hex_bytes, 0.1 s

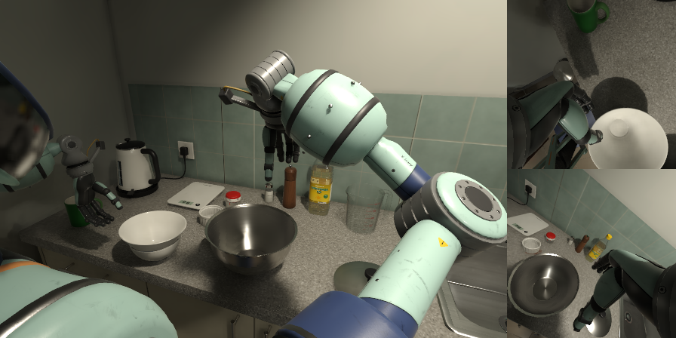R 51 222 578, 0 100 0, 36 0 93, 96, tips 15 -12 123, 21 106 124, 4 106 125, -13 107 122. L -409 421 718, 74 66 -15, 65 -75 -12, 44, tips 15 -17 124, 21 -76 125, 4 -77 125, -12 -77 122. Camera 1478, 0 37 93, 100 0 0

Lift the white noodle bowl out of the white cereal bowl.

8008008008008008000008008008008008008008008008008008008008117EE8037DA8447D08A9800800800800800800800800800800800800
